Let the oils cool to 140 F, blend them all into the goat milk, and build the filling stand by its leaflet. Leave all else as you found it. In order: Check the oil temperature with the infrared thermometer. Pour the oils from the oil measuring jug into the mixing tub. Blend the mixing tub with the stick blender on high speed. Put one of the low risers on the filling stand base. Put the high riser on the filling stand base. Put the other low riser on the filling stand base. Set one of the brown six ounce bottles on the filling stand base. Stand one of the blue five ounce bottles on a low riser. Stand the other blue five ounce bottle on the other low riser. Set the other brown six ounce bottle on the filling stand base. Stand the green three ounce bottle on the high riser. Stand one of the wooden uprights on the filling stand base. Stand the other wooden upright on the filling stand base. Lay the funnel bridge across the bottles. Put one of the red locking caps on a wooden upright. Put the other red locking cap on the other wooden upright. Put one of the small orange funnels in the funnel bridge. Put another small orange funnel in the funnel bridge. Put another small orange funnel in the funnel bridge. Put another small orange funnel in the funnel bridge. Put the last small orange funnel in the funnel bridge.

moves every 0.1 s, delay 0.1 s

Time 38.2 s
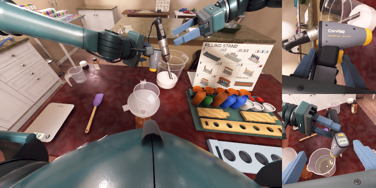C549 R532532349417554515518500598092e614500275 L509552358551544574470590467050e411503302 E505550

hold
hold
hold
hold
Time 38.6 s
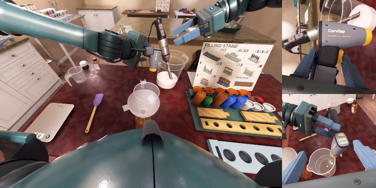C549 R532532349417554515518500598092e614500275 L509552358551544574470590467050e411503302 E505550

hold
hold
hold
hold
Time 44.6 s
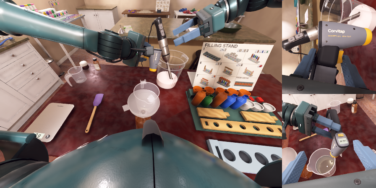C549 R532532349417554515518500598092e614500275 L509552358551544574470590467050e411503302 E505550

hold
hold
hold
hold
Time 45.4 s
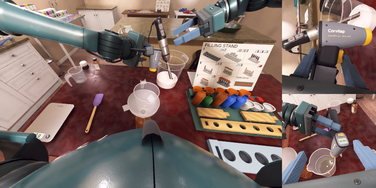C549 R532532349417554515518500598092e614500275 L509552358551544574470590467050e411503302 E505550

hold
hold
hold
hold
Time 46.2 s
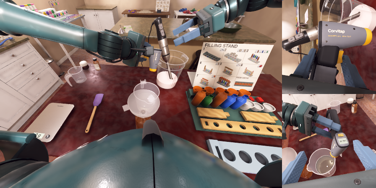C549 R532532349417554515518500598092e614500275 L509552358551544574470590467050e411503302 E505550

hold
hold
hold
hold
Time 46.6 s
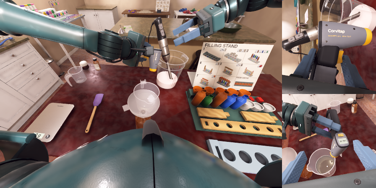C549 R532532349417554515518500598092e614500275 L509552358551544574470590467050e411503302 E505550

hold
hold
hold
hold
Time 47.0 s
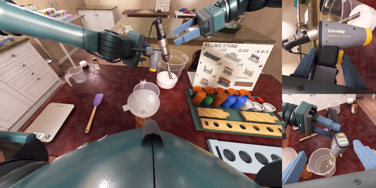C549 R532532349417554515518500598092e614500275 L509552358551544574470590467050e411503302 E505550

hold
hold
hold
hold
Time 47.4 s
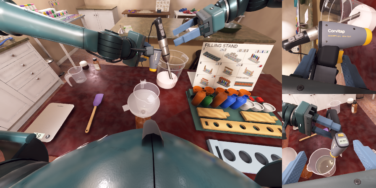C549 R532532349417554515518500598092e614500275 L509552358551544574470590467050e411503302 E505550

hold
hold
hold
hold
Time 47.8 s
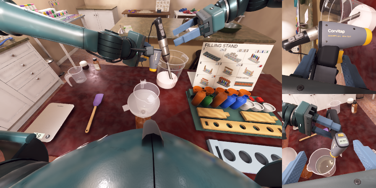C549 R532532349417554515518500598092e614500275 L509552358551544574470590467050e411503302 E505550

hold
hold
hold
hold
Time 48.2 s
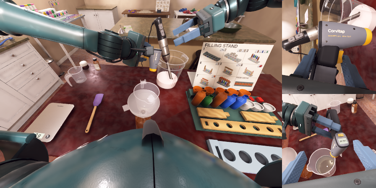C549 R532532349417554515518500598092e614500275 L509552358551544574470590467050e411503302 E505550

hold
hold
hold
hold
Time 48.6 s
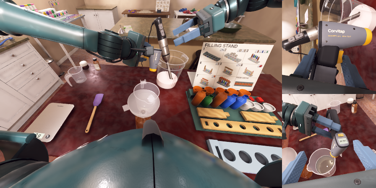C549 R532532349417554515518500598092e614500275 L509552358551544574470590467050e411503302 E505550

hold
hold
hold
hold
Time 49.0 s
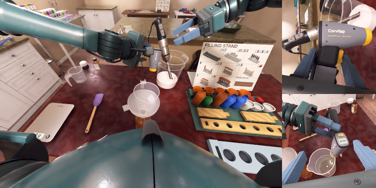C549 R532532349417554515518500598092e614500275 L509552358551544574470590467050e411503302 E505550

hold
hold
hold
hold
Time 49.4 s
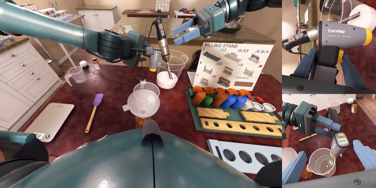C549 R532532349417554515518500598092e614500275 L509552358551544574470590467050e411503302 E505550

hold
hold
hold
hold
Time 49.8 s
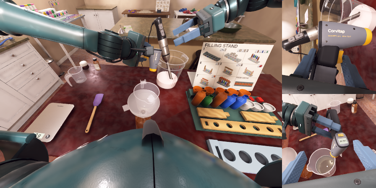C549 R532532349417554515518500598092e614500275 L509552358551544574470590467050e411503302 E505550

hold
hold
hold
hold
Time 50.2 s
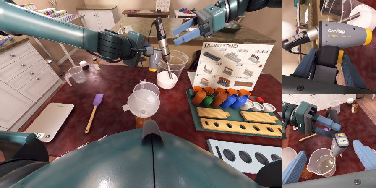C549 R532532349417554515518500598092e614500275 L509552358551544574470590467050e411503302 E505550

hold
hold
hold
hold
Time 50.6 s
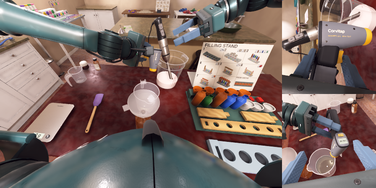C549 R532532349417554515518500598092e614500275 L509552358551544574470590467050e411503302 E505550

hold
hold
hold
hold
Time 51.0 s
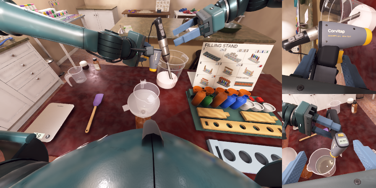C549 R532532349417554515518500598092e614500275 L509552358551544574470590467050e411503302 E505550

hold
hold
hold
hold
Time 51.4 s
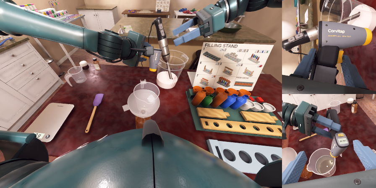C549 R532532349417554515518500598092e614500275 L509552358551544574470590467050e411503302 E505550

hold
hold
hold
hold
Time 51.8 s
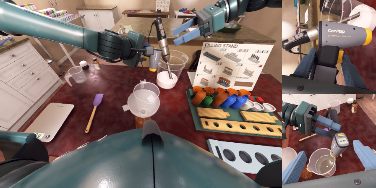C549 R532532349417554515518500598092e614500275 L509552358551544574470590467050e411503302 E505550

hold
hold
hold
hold
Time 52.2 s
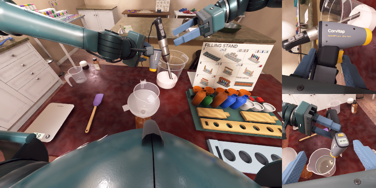C549 R532532349417554515518500598092e614500275 L509552358551544574470590467050e411503302 E505550

hold
hold
hold
hold
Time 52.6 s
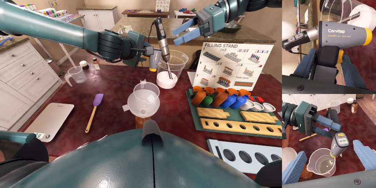C549 R532532349417554515518500598092e614500275 L509552358551544574470590467050e411503302 E505550

hold
hold
hold
hold
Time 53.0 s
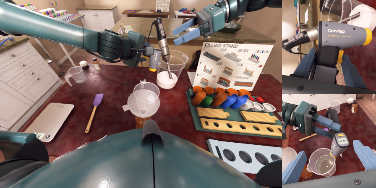C549 R532532349417554515518500598092e614500275 L509552358551544574470590467050e411503302 E505550

hold
hold
hold
hold
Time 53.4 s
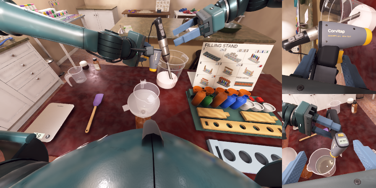C549 R532532349417554515518500598092e614500275 L509552358551544574470590467050e411503302 E505550

hold
hold
hold
hold
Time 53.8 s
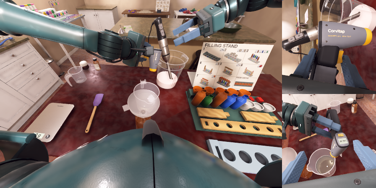C549 R532532349417554515518500598092e614500275 L509552358551544574470590467050e411503302 E505550

hold
hold
hold
hold
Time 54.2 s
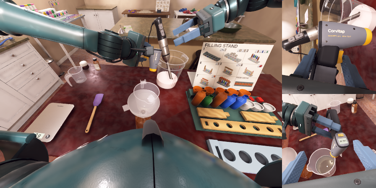C549 R532532349417554515518500598092e614500275 L509552358551544574470590467050e411503302 E505550

hold
hold
hold
hold
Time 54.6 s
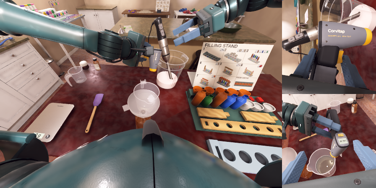C549 R532532349417554515518500598092e614500275 L509552358551544574470590467050e411503302 E505550

hold
hold
hold
hold
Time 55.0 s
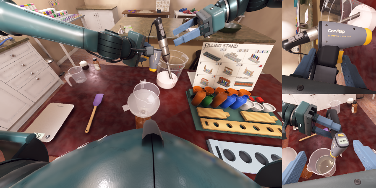C549 R532532349417554515518500598092e614500275 L509552358551544574470590467050e411503302 E505550

hold
hold
hold
hold
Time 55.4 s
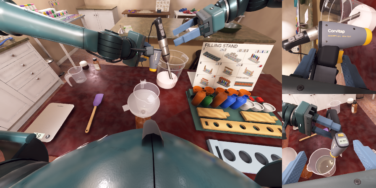C549 R532532349417554515518500598092e614500275 L509552358551544574470590467050e411503302 E505550

hold
hold
hold
hold
